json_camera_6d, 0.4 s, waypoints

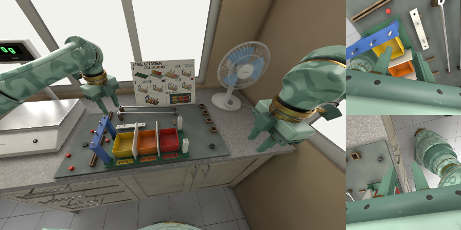R 253 82 346, -1 72 69, 13 69 -71, 32. L -258 -30 483, 0 73 69, 51 -60 62, 44. Base. Camera 532, 0 -72 -69
{"right": {"position": [0.253, 0.082, 0.346], "rotation": [0.992, -0.082, 0.100, 0.129, 0.690, -0.712], "gripper": 0.032}, "left": {"position": [-0.258, -0.030, 0.483], "rotation": [-0.863, -0.345, 0.370, 0.506, -0.595, 0.624], "gripper": 0.044}, "base": [0.000, 0.000, 0.000]}

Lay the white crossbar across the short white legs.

{"right": {"position": [0.265, 0.083, 0.344], "rotation": [0.992, -0.089, 0.093, 0.129, 0.685, -0.717], "gripper": 0.032}, "left": {"position": [-0.240, -0.032, 0.558], "rotation": [-0.997, 0.057, -0.059, -0.082, -0.692, 0.718], "gripper": 0.044}, "base": [0.000, 0.000, 0.000]}
